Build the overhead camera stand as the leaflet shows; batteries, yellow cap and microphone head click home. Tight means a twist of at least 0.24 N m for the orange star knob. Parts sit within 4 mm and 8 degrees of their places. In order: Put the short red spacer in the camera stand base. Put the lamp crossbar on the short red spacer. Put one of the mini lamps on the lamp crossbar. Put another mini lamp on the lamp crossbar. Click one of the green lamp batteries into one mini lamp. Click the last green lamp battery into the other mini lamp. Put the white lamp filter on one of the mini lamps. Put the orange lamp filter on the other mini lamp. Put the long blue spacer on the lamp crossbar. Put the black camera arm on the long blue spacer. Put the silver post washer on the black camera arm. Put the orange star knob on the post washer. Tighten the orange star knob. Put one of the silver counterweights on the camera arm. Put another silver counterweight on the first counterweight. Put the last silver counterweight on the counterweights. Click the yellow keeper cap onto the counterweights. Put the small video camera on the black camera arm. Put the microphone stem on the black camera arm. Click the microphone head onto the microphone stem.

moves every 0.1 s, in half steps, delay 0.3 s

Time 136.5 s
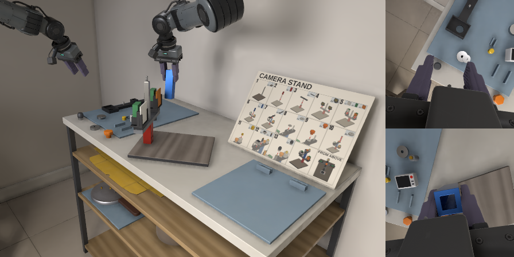C523 R483574537509596526595500468034e518506447 L388578563523585547589500455048e329496468

B501511448
B501513440
B501514433
B502514428
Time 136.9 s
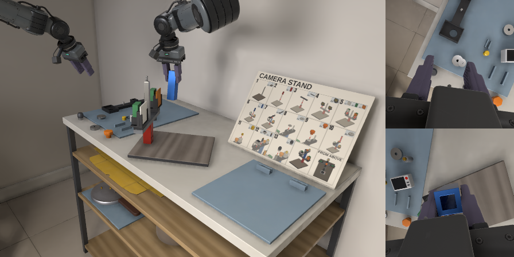C523 R487574532511596525592500460034e514506440 L394578566527585545585500448048e327496477

B502515425
B502516425
B501515427
B501514430
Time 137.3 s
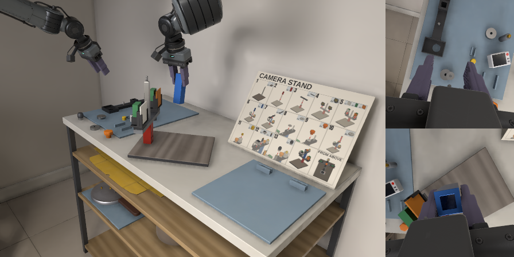C523 R493574523515596523584500445034e503506426 L408578572535585540575500434048e327496499

B501513436
B501511444
B501509454
B501507465
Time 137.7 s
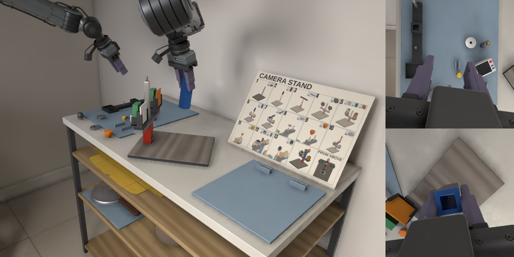C523 R500574509520596519569500428034e487506412 L428578577543585531558500419048e332496523

B500505476
B500503488
hold
hold
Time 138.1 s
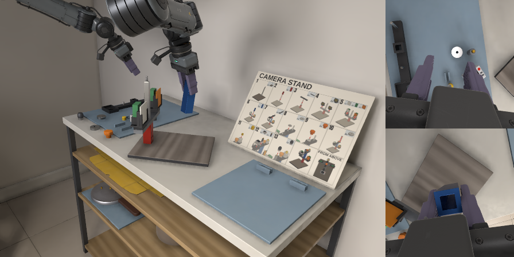C523 R502574498523596516555500417034e475506405 L443578577548585523543500410048e338496538

hold
hold
hold
R494490503499494494500
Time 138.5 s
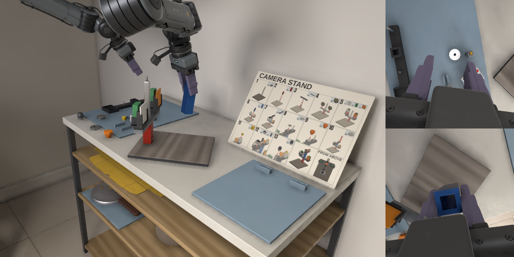C523 R503574496523596515554500416034e473506405 L445578577548585522541500409048e339496540

R489478505501488490500
R479462508502480482500
R467448510501472476500
R453432513499462474500
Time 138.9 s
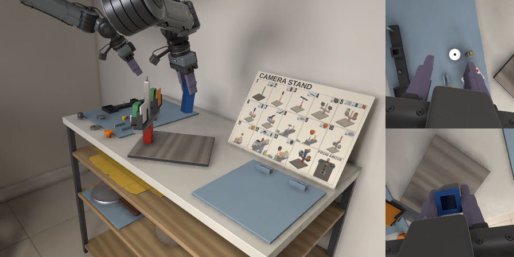C523 R502573497526595516556498417034e474505404 L445578577548585522541500409048e339496540

R442420517497454476500
R438422517498454486500
R438428517498456498500
R437438515496460504500
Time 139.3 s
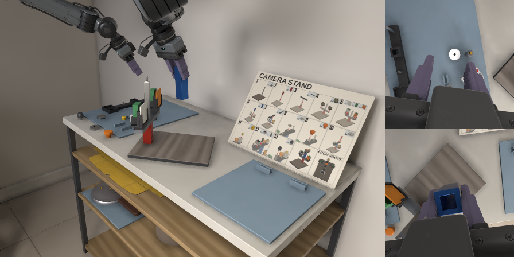C523 R493560499537590524573487433034e486498400 L445578576548585522541500409048e339496540

R441454515499466510500
R447464516501470512500
R447476510502472514500
R445488510502474516500
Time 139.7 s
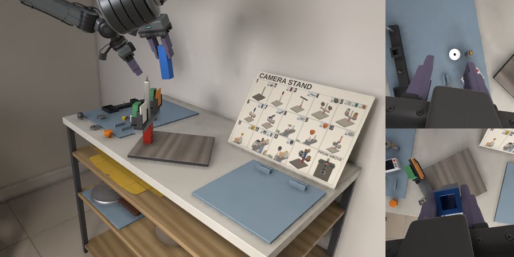C523 R479545503529590534591486461034e473504399 L445578577548585522541500409048e339496540

R449504510502480516500
R473514507501488508500
R494518501
hold
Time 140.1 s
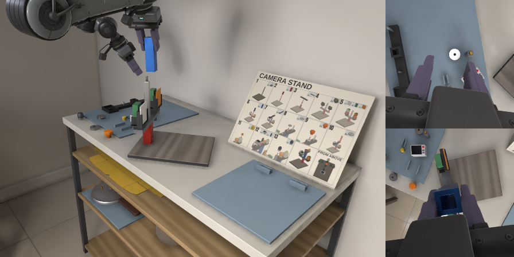C523 R467541505510591540598498480034e426511412 L445578577548585522541500409048e339496540

hold
R498500502
hold
R500504500
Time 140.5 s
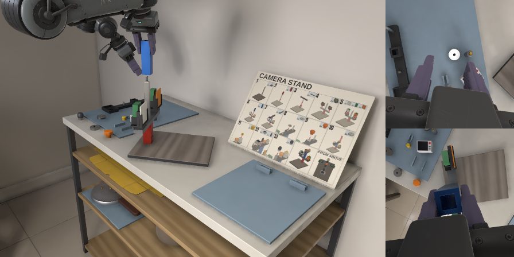C523 R465544506507591540599500484034e423511412 L445578576548585522541500409048e339496540

R496512502
R496520502
R498524502
R498524500
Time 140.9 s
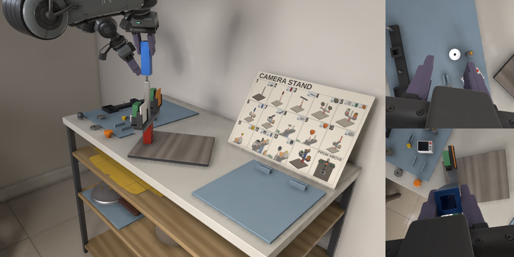C523 R465545506507591540599500484034e424511412 L445578577548585522541500409048e339496540

R498520500
R500514498
R500512500
R498512500
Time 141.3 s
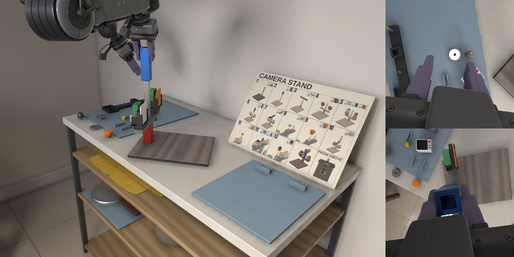C523 R464550506507592540599500484034e440511403 L445578577548585522541500409048e339496540

hold
hold
R498500500500500502500
hold
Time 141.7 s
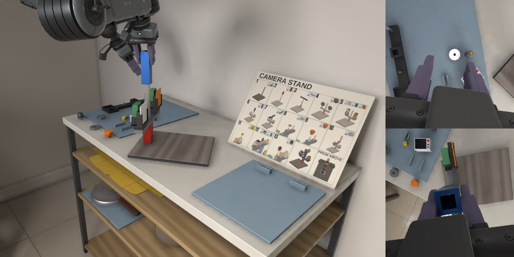C523 R465553506507591540599499484034e447510400 L445578576548585522541500409048e339496540

hold
R498514500 L495510511501498508503
R498530502 L491522525502494516500
R498546502 L485538544501488524500
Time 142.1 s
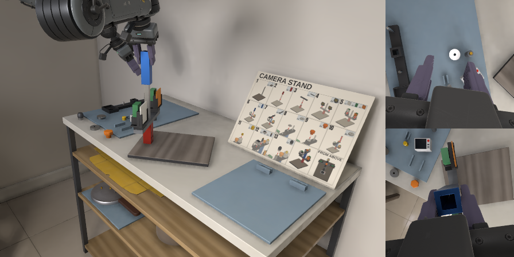C523 R465553506507592540599500483034e446510400 L445578577548585522541500409048e339496540

R498558500 L477556563497482530500
R498564498 L473570580489478531500
R498570500 L470576588481474530500
R498566502 L470576586475474527500
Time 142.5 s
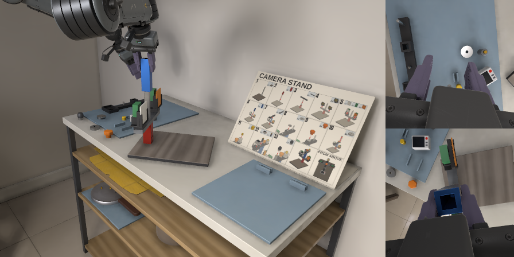C523 R465560506507592540599500483034e454509397 L442585584534591525547507412051e343499542

R498562502 L473572580472476521500
R498552504 L477560567476480517500
R496542504 L482546552479484514500
R496528504 L486532536485490510500
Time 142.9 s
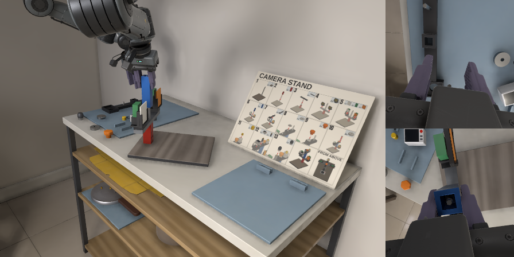C523 R465573506507591540599500483034e461507396 L437600600512598517559506420051e362508547

R496518504 L491520525491494505500
R496512504 L493510511
R496512504500498500510
R496506504500498500509 L498500502500500502500
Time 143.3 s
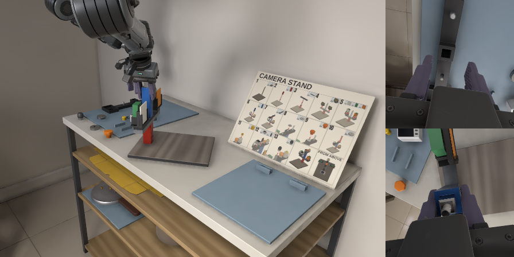C523 R465583506507591540599500483034e462507397 L433611612501600501569500427051e379511556

R496502504
hold
R500500500 L498498500
R501486492
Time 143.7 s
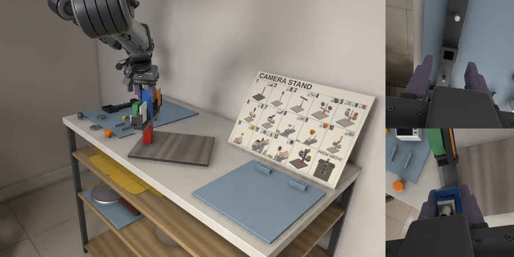C523 R465585506506591540599500484037e462507398 L433612613500600500569500428051e381511558

R498470486
R498456480
R497446474500502500500
R501446456500508500500
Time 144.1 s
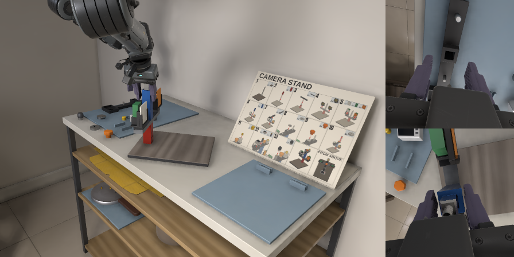C523 R464584506506591540599500484043e462507397 L432612613500600500569500428051e381511558

R507452435500516500500
R516460410498528498500
R524468391498538496500
R541476387500542496500
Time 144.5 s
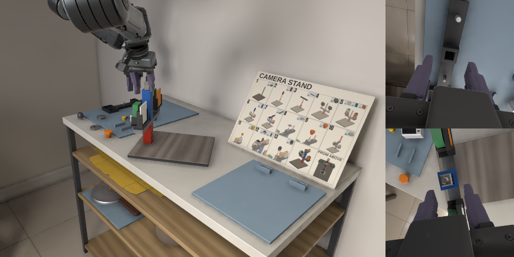C523 R464572497508591540598500480043e461504389 L432612613500600500569500428051e381511558

R564480392502544496500
R588486409505544493500
R602494426507544493500
R612498437507542493500
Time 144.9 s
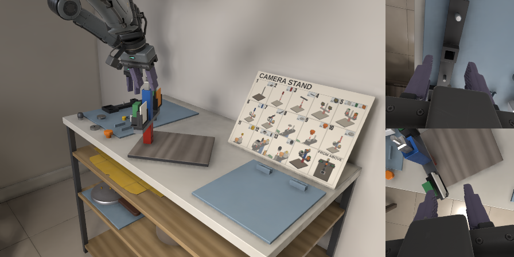C523 R469566477519592536590498457043e462491370 L432612613500600500569500428051e381511558

R614498441507540493500e530458480
R612498443507538495500e528464485
R607498446506536495500e519474490
R589500452506532495500e513482494
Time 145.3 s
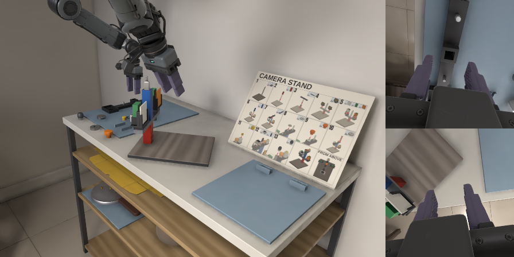C523 R491564459534589531571498430043e465478360 L432612613500600500569500428051e381511558

R570498462504526496500
R551498474502518496500
R532500484502510498500
R513500492502504500500
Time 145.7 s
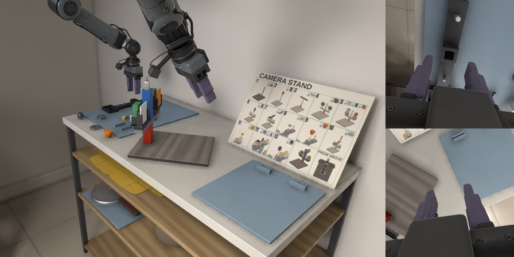C523 R514563448545586525549499413043e470472357 L432612613500600500569500428051e381511558

hold
R500500500
hold
hold
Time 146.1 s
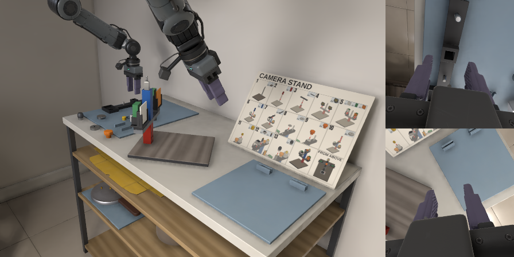C523 R522563443548585522541500409043e471470357 L432612613500600500569500428051e381511558

hold
hold
R502500502
hold
R500500500
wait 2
L500514500
